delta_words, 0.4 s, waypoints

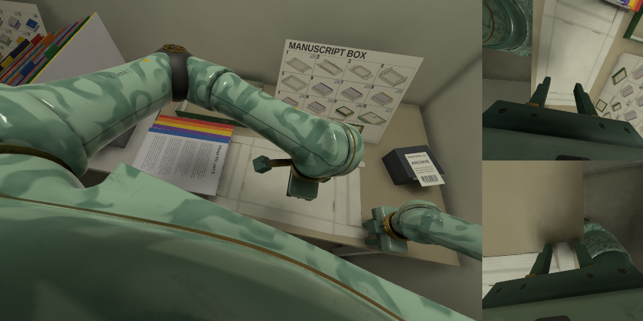R 392 662 84, 1 100 1, -10 1 -100, 42. L 126 450 180, 5 98 18, 22 -18 96, 46. Base. Camera 1477, 0 89 45, 100 0 0

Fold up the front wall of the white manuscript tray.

R right 1 down 4 near 1 tipaway 0 L right 0 B500500500
